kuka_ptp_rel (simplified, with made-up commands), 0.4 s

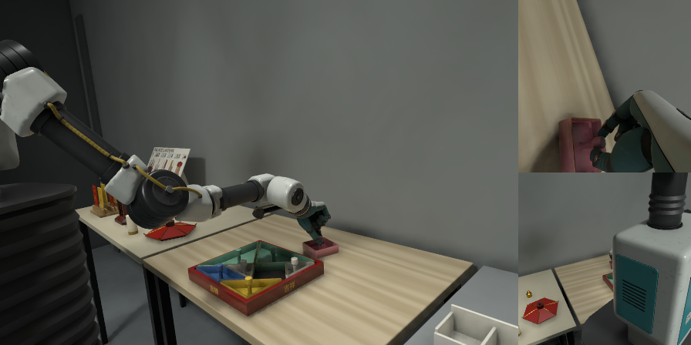R joints 25 31 60 37 -36 -40, 579 -527 44, 25 -32 -91, 95 25 18, 7, tips 15 30 124, 16 60 126, 6 43 74, -10 40 66, -21 39 59. Torso joints 377. Base. Camera -310 -849 408, 86 48 -17, 47 -88 -9

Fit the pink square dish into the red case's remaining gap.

PTP_REL {A1 0.09, A2 -0.04, A3 -0.17, A4 0.04, A5 0.05, A6 -0.11}
GRIP(0.0)
SET_thumb({thumb_x 0.7, thumb_y 6.6, thumb_z -1.7})
SET_index({index_x 0.7, index_y -7.2, index_z -2.3})
SET_middle({middle_x 0.0, middle_y 0.0, middle_z -1.6})
SET_ring({ring_x 0.1, ring_y 0.0, ring_z -2.0})
SET_little({little_x 0.5, little_y 0.2, little_z -1.1})
